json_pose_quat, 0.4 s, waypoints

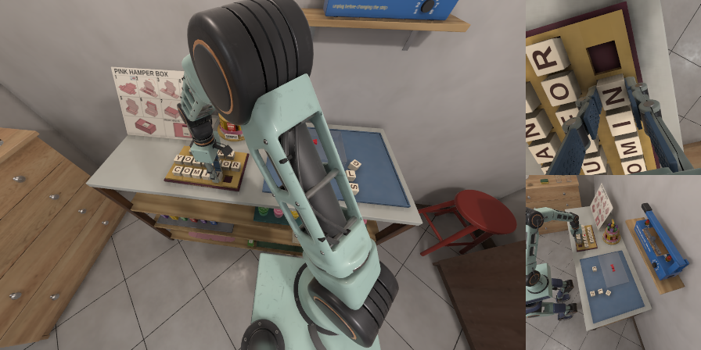R 383 378 869, 0 0 -100, -100 3 0, 33. Base. Camera -7 144 1430, 59 7 -81, 12 -99 0
{"arm": {"position": [0.383, 0.378, 0.869], "rotation": [0.001, 0.697, -0.718, 0.000], "gripper": 0.033}, "base": [0.000, 0.000, 0.000]}

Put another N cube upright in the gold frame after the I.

{"arm": {"position": [0.383, 0.378, 0.867], "gripper": 0.043}}
